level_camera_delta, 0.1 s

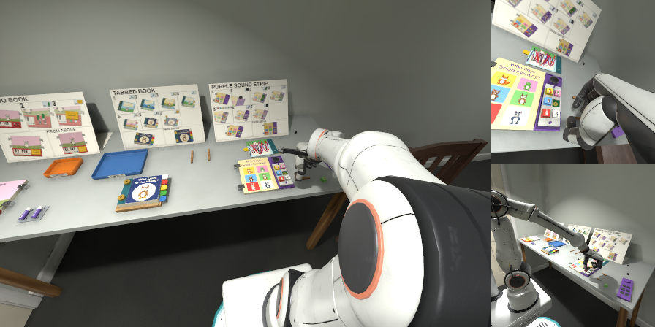R 217 575 530, -4 100 1, 22 0 97, 11, tips 24 44 155, 24 90 157, 9 62 105, -14 58 93, -31 56 84. Base. Camera 639, 0 70 71, 100 0 0

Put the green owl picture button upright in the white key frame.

R513499500500509499499t500501500i500500500m500500500r500500501l500500501 B500500500
